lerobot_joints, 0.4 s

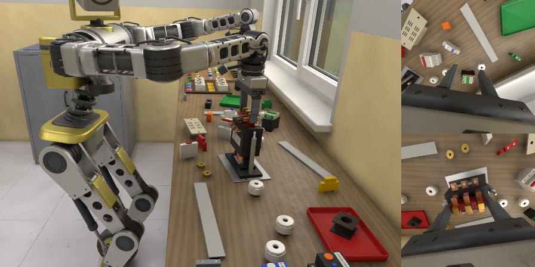R joints 94 23 -87 70 91 -96 27, 543 -129 184, 0 0 -100, -33 94 0, 80. L joints 94 43 -78 71 88 -105 -11, 536 298 231, 0 0 -100, 63 77 0, 48. Torso joints 372. Base. Camera 490 -1053 502, -9 92 -39, 99 11 3
{"right_j1.pos": 93.5, "right_j2.pos": 23.4, "right_j3.pos": -86.5, "right_j4.pos": 69.6, "right_j5.pos": 91.4, "right_j6.pos": -95.7, "right_j7.pos": 27.2, "right_grip.pos": 72, "left_j1.pos": 94.2, "left_j2.pos": 43.0, "left_j3.pos": -78.1, "left_j4.pos": 70.8, "left_j5.pos": 88.0, "left_j6.pos": -104.9, "left_j7.pos": -11.5, "left_grip.pos": 44, "t1.pos": 371.5, "forward.pos": 0.0, "left.pos": 0.0, "turn_left.pos": 0.0}

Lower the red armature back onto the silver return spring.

{"right_j1.pos": 92.6, "right_j2.pos": 23.4, "right_j3.pos": -86.6, "right_j4.pos": 69.8, "right_j5.pos": 90.8, "right_j6.pos": -94.9, "right_j7.pos": 27.3, "right_grip.pos": 63, "left_j1.pos": 94.2, "left_j2.pos": 43.1, "left_j3.pos": -78.1, "left_j4.pos": 71.0, "left_j5.pos": 88.1, "left_j6.pos": -104.9, "left_j7.pos": -11.4, "left_grip.pos": 44, "t1.pos": 371.7, "forward.pos": 0.0, "left.pos": -0.1, "turn_left.pos": 0.0}
